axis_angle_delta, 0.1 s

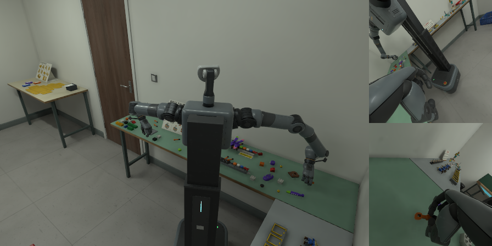R 139 -687 818, -1 0 -100, -95 31 1, 0, tips 16 36 107, 24 52 108, 6 44 66, -13 41 58. L 397 521 924, -2 -2 -100, 59 81 -2, 13, tips 17 -26 108, 26 -67 109, 6 -44 74, -13 -40 67. Base. Camera -1152 -69 1889, 87 15 -46, 17 -99 0

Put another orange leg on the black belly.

right position: 1.4 2.9 4.9; rotation: 0.00 0.00 1.00 4.0; gripper: 0.0; thumb: 0.2 0.6 -0.2; index: 0.0 -0.6 -0.3; middle: 0.0 0.0 -0.3; ring: 0.0 0.1 -0.2
left position: 0.0 0.1 -0.1; rotation: -0.99 -0.13 0.06 0.1; gripper: 1.4; thumb: 0.0 0.1 0.0; index: 0.0 0.0 0.0; middle: 0.0 0.0 -0.1; ring: 0.0 0.0 0.0
base: 0.0 0.0 0.0
